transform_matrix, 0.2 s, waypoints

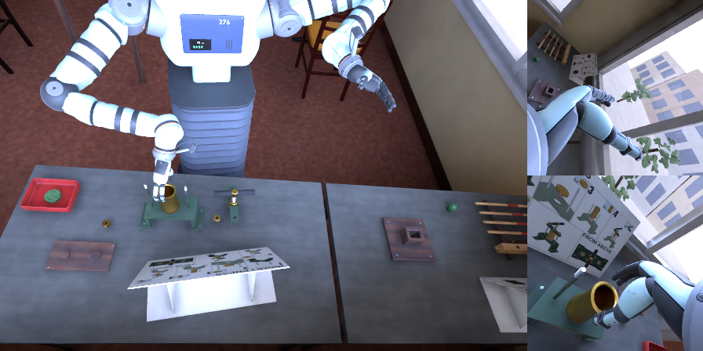R 430 -181 217, 0 0 -100, 91 -42 0, 64, tips 13 1 104, 20 77 106, 5 78 106. L 457 362 617, 94 -28 17, -33 -88 35, 81, tips 13 10 103, 18 -89 104, 3 -89 105. Base. Camera 954 -74 1094, -52 21 -83, 18 98 13
right matrix: 0.417 0.909 0.002 0.430 0.909 -0.417 0.004 -0.181 0.005 0.000 -1.000 0.217; gripper: 0.064; thumb: 0.013 0.001 0.104; index: 0.020 0.077 0.106; middle: 0.005 0.078 0.106
left matrix: -0.051 -0.328 0.943 0.457 0.386 -0.878 -0.284 0.362 0.921 0.350 0.172 0.617; gripper: 0.081; thumb: 0.013 0.010 0.103; index: 0.018 -0.089 0.104; middle: 0.003 -0.089 0.105
base: 0.000 0.000 0.000

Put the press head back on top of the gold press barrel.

right matrix: 0.401 0.915 0.038 0.427 0.916 -0.402 0.014 -0.168 0.028 0.029 -0.999 0.258; thumb: 0.013 0.000 0.104
left matrix: -0.051 -0.328 0.943 0.456 0.387 -0.877 -0.284 0.362 0.921 0.350 0.172 0.617
